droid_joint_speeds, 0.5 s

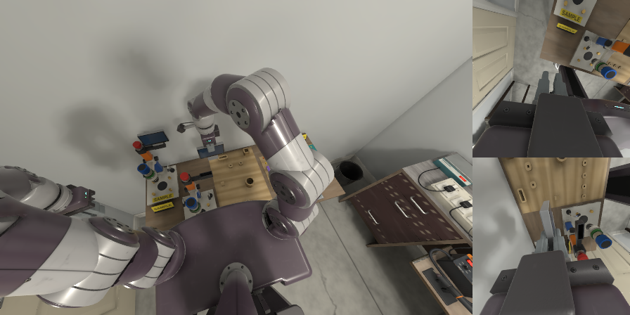R joints -26 14 27 91 0 48 116, 415 -18 362, 0 -1 -100, -100 0 0, 13. L joints 47 0 0 135 0 45 -39, 232 372 416, 0 0 -100, 14 -99 0, 13. Torso joints 915. Base. Camera 7 -17 926, 50 -14 -86, -27 -96 0

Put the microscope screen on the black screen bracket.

[-0.36, -0.09, -0.63, 0.52, 0.00, 0.20, 0.36, 1.00, 0.00, -0.13, 0.26, -0.13, 0.00, 0.01, 0.00, 0.86, 0.005, 0.000, 0.000, 0.000]
